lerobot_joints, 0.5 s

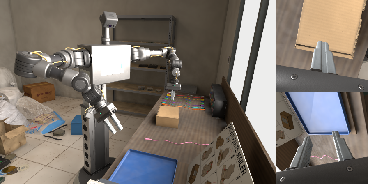R joints 99 63 -116 120 -36 -24 30, 557 -330 180, 59 24 -77, -76 -16 -63, 41. L joints 104 75 -122 124 -48 -1 -105, 420 367 140, 21 -36 -91, -86 -50 0, 0. Torso joints 835. Base. Camera 1167 -852 611, -65 70 -29, 73 68 3
{"right_j1.pos": 99.1, "right_j2.pos": 63.4, "right_j3.pos": -116.4, "right_j4.pos": 119.7, "right_j5.pos": -35.7, "right_j6.pos": -24.3, "right_j7.pos": 30.3, "right_grip.pos": 37, "left_j1.pos": 103.9, "left_j2.pos": 75.1, "left_j3.pos": -122.3, "left_j4.pos": 124.0, "left_j5.pos": -47.9, "left_j6.pos": -1.4, "left_j7.pos": -105.0, "left_grip.pos": 0, "t1.pos": 834.8, "forward.pos": 0.0, "left.pos": 0.0, "turn_left.pos": 0.0}

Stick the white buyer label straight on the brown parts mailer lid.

{"right_j1.pos": 90.0, "right_j2.pos": 77.4, "right_j3.pos": -118.4, "right_j4.pos": 104.1, "right_j5.pos": -7.7, "right_j6.pos": -4.3, "right_j7.pos": -0.5, "right_grip.pos": 37, "left_j1.pos": 103.7, "left_j2.pos": 75.0, "left_j3.pos": -122.4, "left_j4.pos": 123.9, "left_j5.pos": -47.7, "left_j6.pos": -1.4, "left_j7.pos": -105.1, "left_grip.pos": 0, "t1.pos": 835.6, "forward.pos": 0.0, "left.pos": 0.0, "turn_left.pos": 0.0}
